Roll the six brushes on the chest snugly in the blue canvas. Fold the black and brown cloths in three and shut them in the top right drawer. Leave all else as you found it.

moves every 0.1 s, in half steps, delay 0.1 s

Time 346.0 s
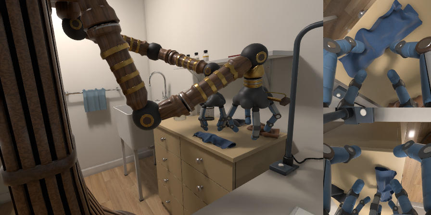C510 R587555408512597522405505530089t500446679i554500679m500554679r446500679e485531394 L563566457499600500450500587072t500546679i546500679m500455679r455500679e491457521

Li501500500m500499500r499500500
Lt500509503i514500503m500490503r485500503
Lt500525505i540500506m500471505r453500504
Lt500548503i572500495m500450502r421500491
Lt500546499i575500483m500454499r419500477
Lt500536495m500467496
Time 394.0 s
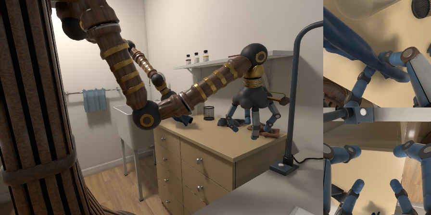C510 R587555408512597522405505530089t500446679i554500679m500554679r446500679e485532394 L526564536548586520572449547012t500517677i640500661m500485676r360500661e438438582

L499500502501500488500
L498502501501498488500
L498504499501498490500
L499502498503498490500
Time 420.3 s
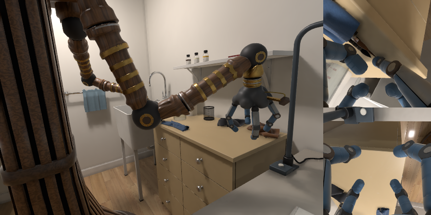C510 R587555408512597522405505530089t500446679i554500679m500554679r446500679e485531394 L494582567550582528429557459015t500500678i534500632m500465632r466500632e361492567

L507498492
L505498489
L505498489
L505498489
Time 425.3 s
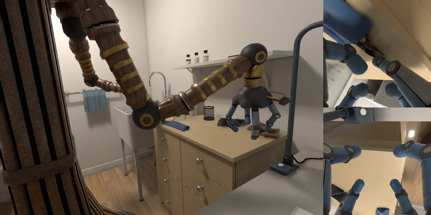C510 R587555408512597522405505530089t500446679i554500679m500554679r446500679e485531394 L498582567550582528429557459015t500500678i534500632m500465632r466500632e366494567

L506498485
L506498487
L506498487
L504498487
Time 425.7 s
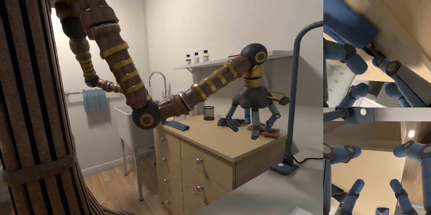C510 R587555408512597522405505530089t500446679i554500679m500554679r446500679e485531394 L500582564550582528429557459015t500500678i534500632m500465632r466500632e367495566

L504498487
L505498485
L506498485
L506498487
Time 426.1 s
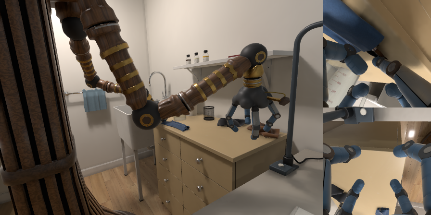C510 R587555408512597522405505530089t500446679i554500679m500554679r446500679e485531394 L501582561550582528429557459015t500500678i534500632m500465632r466500632e369497566

L504498487
L504498487
L503500488
L503500490
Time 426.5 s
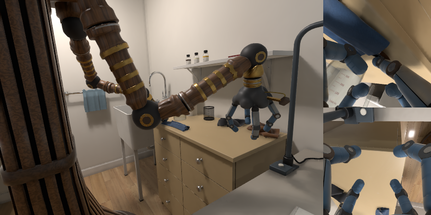C510 R587555408512597522405505530089t500446679i554500679m500554679r446500679e485531394 L502582559550582528429557459015t500500678i534500632m500465632r466500632e370498565

L502498492
L502498492
L502498494
hold
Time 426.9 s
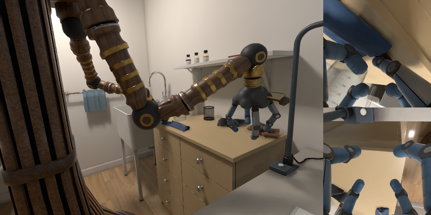C510 R587555408512597522405505530089t500446679i554500679m500554679r446500679e485531394 L503582557550582528429557459015t500500678i534500632m500465632r466500632e370499564

hold
hold
Lt500501501
hold
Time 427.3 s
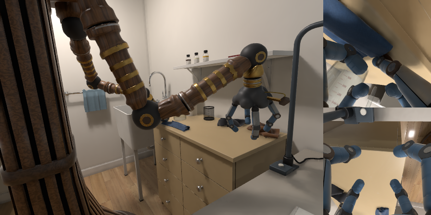C510 R587555408512597522405505530089t500446679i554500679m500554679r446500679e485531394 L503582557550582528429557459015t500500678i534500632m500465632r466500632e370499564

L498498499
L498498501
L494498505
L494498507
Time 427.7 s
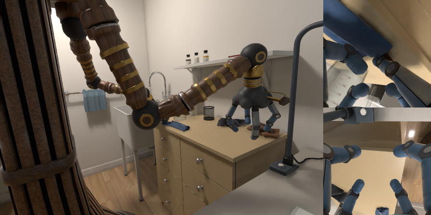C510 R587555408512597522405505530089t500446679i554500679m500554679r446500679e485531394 L503582558550582528429557459015t500501679i534500632m500465632r466500632e370498564

L493498508t500499500
L491498510
L490496512
L490496512t500501500
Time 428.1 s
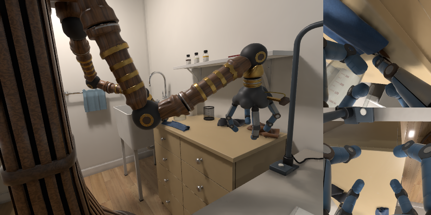C510 R587555408512597522405505530089t500446679i554500679m500554679r446500679e485531394 L501582560550582528429557459015t500500679i534500632m500465632r466500632e368497565

L490498514t500500499
L488498513t500501500e495486509
L488498513
L487498515
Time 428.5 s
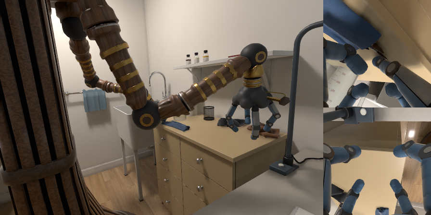C510 R587555408512597522405505530089t500446679i554500679m500554679r446500679e485531394 L499581563550582528429557459015t500500679i534500632m500465632r466500632e366495566

L487500515t500499500
L490498514
L490498512
L488498511
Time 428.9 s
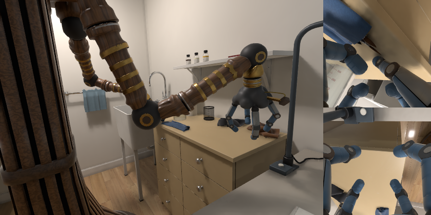C510 R587555408512597522405505530089t500446679i554500679m500554679r446500679e485531394 L497582567550582528429557459015t500500679i534500632m500465632r466500632e364493567

L490498507
L491498504
L488498499
L487498496
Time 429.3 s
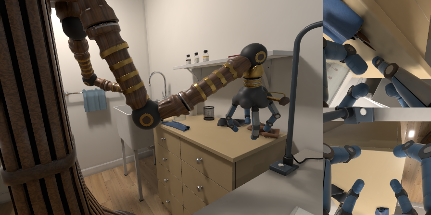C510 R587555408512597522405505530089t500446679i554500679m500554679r446500679e485531394 L495582569550582528429557459014t500500679i534500632m500465632r466500632e362492567

L485498495
L485498494
L489498495
L491498495
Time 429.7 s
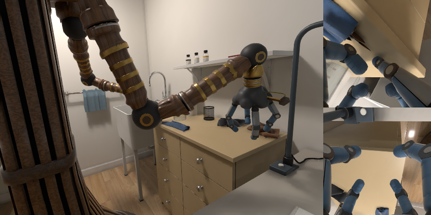C510 R587555408512597522405505530089t500446679i554500679m500554679r446500679e485531394 L492582568550582528429557459014t500500679i534500632m500465632r466500632e359492566

hold
hold
L501498496
L502500494
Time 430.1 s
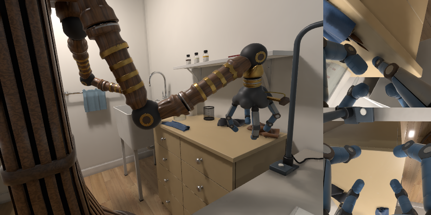C510 R587555408512597522405505530089t500446679i554500679m500554679r446500679e485531394 L491582567550582528429557459014t500500679i534500632m500465632r466500632e359492566

L502500494
L502498492
L503498490
L503498490
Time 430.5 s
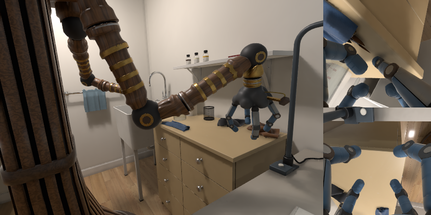C510 R587555408512597522405505530089t500446679i554500679m500554679r446500679e485531394 L492582566550582528429557459014t500500679i534500632m500465632r466500632e359493566

L505498491
L505498489
L506500487
L504498487
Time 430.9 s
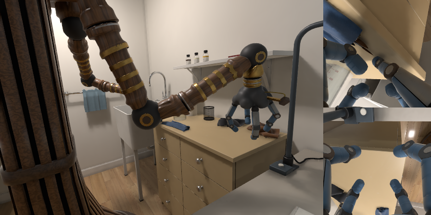C510 R587555408512597522405505530089t500446679i554500679m500554679r446500679e485531394 L493582564550582528429557459014t500499679i534500632m500465632r466500632e360494565

L503498488t500501500
L505498489
L505498489
L505498489e512502503
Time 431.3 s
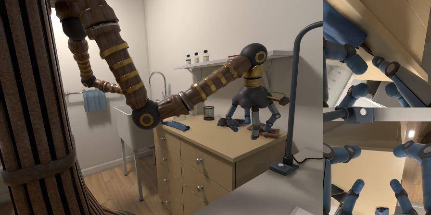C510 R587555408512597522405505530089t500446679i554500679m500554679r446500679e485531394 L494582562550582528429557459015t500500679i534500632m500465632r466500632e361495565

L504498487
L504498487
L505498489
L505498489
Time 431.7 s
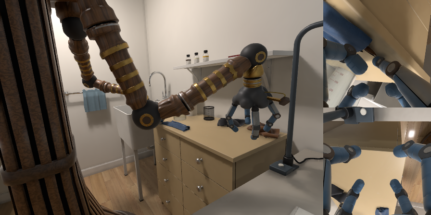C510 R587555408512597522405505530089t500446679i554500679m500554679r446500679e485531394 L495582560550582528429557459015t500500679i534500632m500465632r466500632e363496565

L504498487
L504498487
L506498487
L506498487
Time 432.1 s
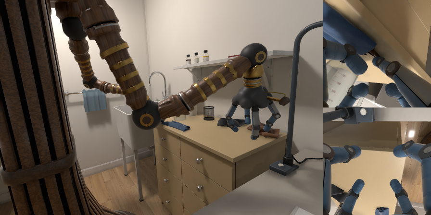C510 R587555408512597522405505530089t500446679i554500679m500554679r446500679e485531394 L497582557550582528429557459015t500500679i534500632m500465632r466500632e364497564

L503498488
L503498488
L503498488
L503498490
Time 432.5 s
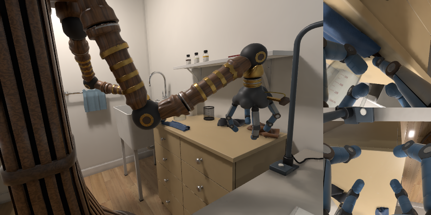C510 R587555408512597522405505530089t500446679i554500679m500554679r446500679e485531394 L498582555550582528429557459015t500500679i534500632m500465632r466500632e365499563

L500498492
L500498492
L500498492
L502498494
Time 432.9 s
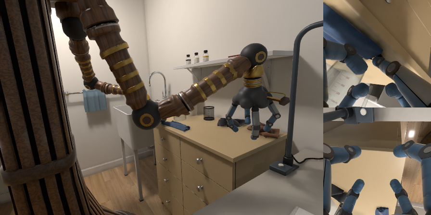C510 R587555408512597522405505530089t500446679i554500679m500554679r446500679e485531394 L498582554550582528429557459015t500500679i534500632m500465632r466500632e366499563

hold
hold
hold
L496498501
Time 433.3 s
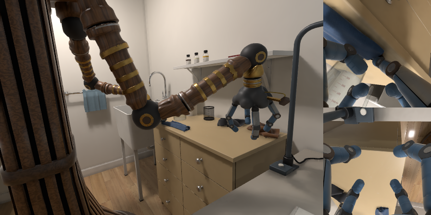C510 R587555408512597522405505530089t500446679i554500679m500554679r446500679e485531394 L498582554550582528429557459015t500500679i534500632m500465632r466500632e366499563

L494498505
L493498508
L492496512
L492496514
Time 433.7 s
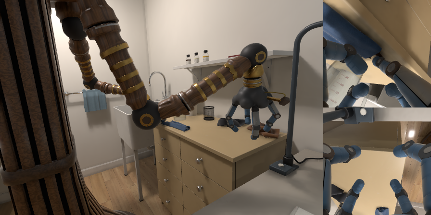C510 R587555408512597522405505530089t500446679i554500679m500554679r446500679e485531394 L497581556550582528429557459015t500500679i534500632m500465632r466500632e365498563

L492496512
L492496512
L492496512
L493496510
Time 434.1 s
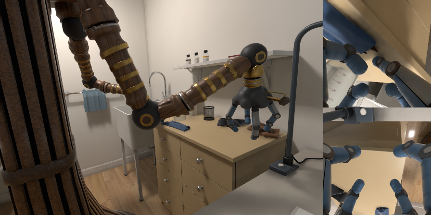C510 R587555408512597522405505530089t500446679i554500679m500554679r446500679e485531394 L496581559550582528429557459015t500500679i534500632m500465632r466500632e363496564

L494498507
hold
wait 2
L497498497
L493498496
